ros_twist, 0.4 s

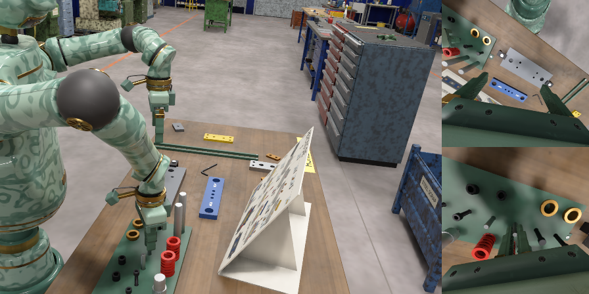R 378 -277 49, 0 0 -100, -20 98 0, 9. L 412 -24 242, 0 0 -100, 0 100 0, 110. Base. Camera 327 -1038 663, 24 88 -42, 97 -22 9

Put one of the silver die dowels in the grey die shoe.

right_twist: {linear: {x: -0.001, y: -0.002, z: 0.026}, angular: {x: 0.00, y: 0.00, z: 0.00}}
right_gripper: {position: 0.000}
left_twist: {linear: {x: -0.008, y: 0.025, z: -0.001}, angular: {x: 0.00, y: 0.00, z: 0.00}}
left_gripper: {position: 0.110}
cmd_vel: {linear: {x: 0.000, y: 0.000}, angular: {z: 0.000}}
